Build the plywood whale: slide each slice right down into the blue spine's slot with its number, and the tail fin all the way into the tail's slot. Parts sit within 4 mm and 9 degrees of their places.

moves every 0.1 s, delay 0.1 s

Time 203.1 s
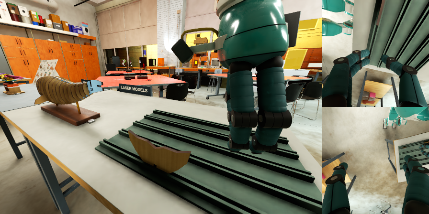C520 R591433208501600500424501565126t500425646i512574647m488574647e563404145 L531523282512599491538504593026t500522645i512479646m488479646e469439323 E541520

L536520472500511499500
L525518482500506499500
L513517491
L504513497
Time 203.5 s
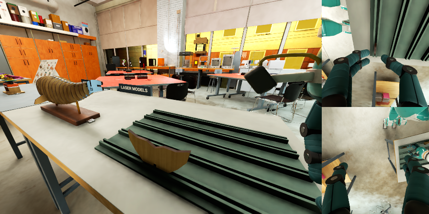C520 R591432208501600500424501565126t500425646i512574647m488574647e563404145 L545531271511599489550504586026t500522645i512479646m488479646e484445319 E541520

L501507499500500499500
L500503500
hold
hold
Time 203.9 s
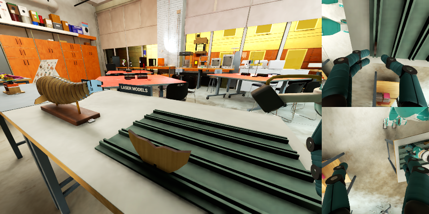C520 R591432208501600500424501565126t500425646i512574647m488574647e563404145 L546533271511599489550504586026t500522645i512479646m488479646e485446319 E541520

hold
L500509499501501500500t500496500i500504500m500504500
L499517498501501499500
L499519498t500496500
L500515500t500496500i500504500m500504500
